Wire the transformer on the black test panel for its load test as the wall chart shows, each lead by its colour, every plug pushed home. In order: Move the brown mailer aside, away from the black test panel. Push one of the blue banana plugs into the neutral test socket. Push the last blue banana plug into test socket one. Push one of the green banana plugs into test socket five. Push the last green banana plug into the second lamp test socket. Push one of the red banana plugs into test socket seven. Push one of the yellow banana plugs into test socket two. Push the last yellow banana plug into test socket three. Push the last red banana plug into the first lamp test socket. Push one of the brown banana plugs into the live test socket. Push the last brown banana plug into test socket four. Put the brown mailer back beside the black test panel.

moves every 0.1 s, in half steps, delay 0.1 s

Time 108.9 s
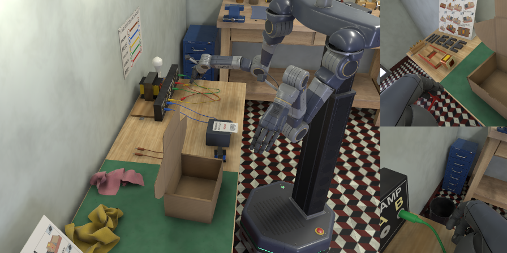C535 R501767752458591506515500599024t516520606i516575607m506543575r490540565l478539560e592716692 L558695507482598511552500586096t515512623i521394624m504394625r487393622l472396602e600714550

R500476496
R502488498
hold
hold
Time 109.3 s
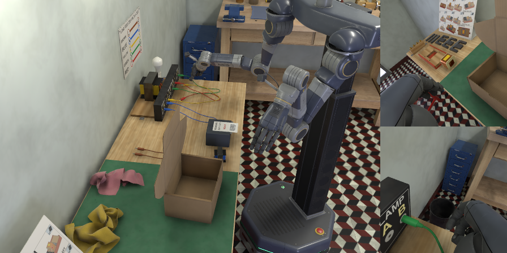C535 R501763752458591506515500599024t516520606i516575607m506543575r490540565l478539560e592716693 L558695507482598511552500586096t515512623i521394624m504394625r487393622l472396602e600714550

R500498496i500499500
R494498480500496500500t501508500i501491500
R489498462500492500500t500504500i500498500m500500499
R487500454500492500500t501510498i502491497m500500497r500500498l501500498
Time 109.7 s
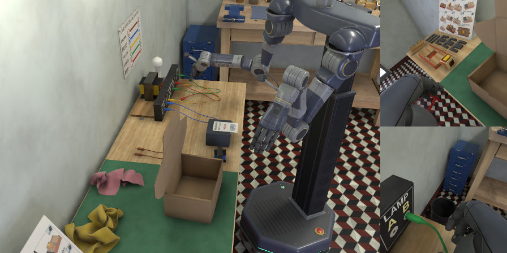C535 R500763749458591505513500599019t517523606i517570608m506543575r490540565l478539560e592716692 L558695507482598511552500586096t515512623i521394624m504394625r487393622l472396602e600714550

R487504456500492500500t500501500i500495500m501500500r500500501l501500500
R488514474500492500500t500501500i500496501m500500501
R492524492500494500500t500499501i500498502
R498518500t500502500
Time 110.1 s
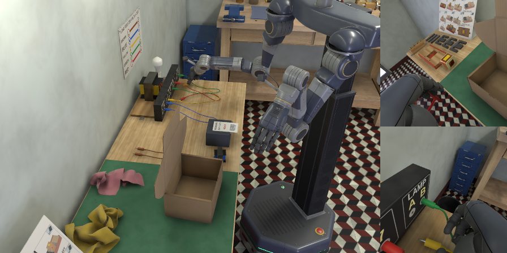C535 R497765742458591503507500600013t517527606i517565608m506543574r490540566l479539559e592717690 L558695507482598511552500586096t515512623i521394624m504394625r487393622l472396602e600714550

Ri500498499
Rt501510496i502489495m500500498r500500498l500500498
Rt501502500i500499500m500501500r499500500l500499500
Rt501504499i501496499m500500499r500500499l500500499
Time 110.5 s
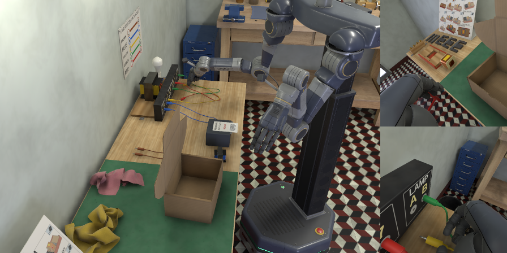C535 R496767742458591503507500600004t517532605i519560606m506543573r490540565l479539559e592717690 L558695507482598511552500586096t515512623i521394624m504394625r487393622l472396602e600714550

Rt500496502i499506503m500500501r500500501l500500501
Ri499505502m500500501
Ri498506502
R500498500i499504501
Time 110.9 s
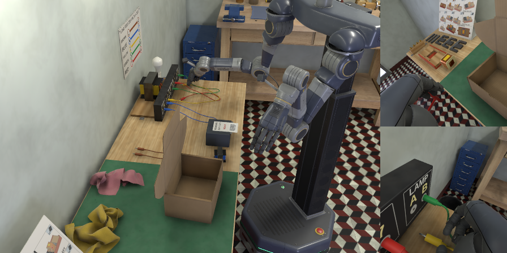C535 R496767742458591503507500600009t518530606i518564608m506543574r490540566l479539559e592717690 L558695507482598511552500586096t515512623i521394624m504394625r487393622l472396602e600714550

hold
Ri500501500
hold
R498500502500504500500i500500499
